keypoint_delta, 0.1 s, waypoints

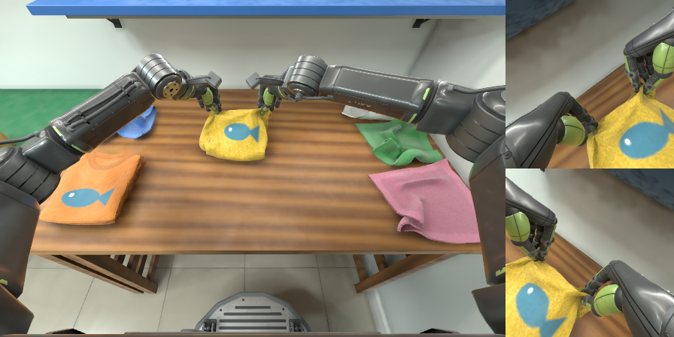R 30 387 528, -21 97 15, -21 -20 96, 0, tips 16 38 125, 22 52 126, 8 51 126, -13 47 121, -28 49 109. L -105 387 529, 21 97 15, -20 19 -96, 0, tips 15 -42 124, 21 -50 125, 6 -50 126, -13 -47 121, -28 -49 109. Base. Head 0 52. Camera 489, 0 78 62, 100 0 0

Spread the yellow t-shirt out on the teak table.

R501467459497499509497497509t505542475i496474487m496487493r500501500l500501500 L499466458503500511503498511t506460475i498523488m499513493r500500500l500499500 B500499500 E501500
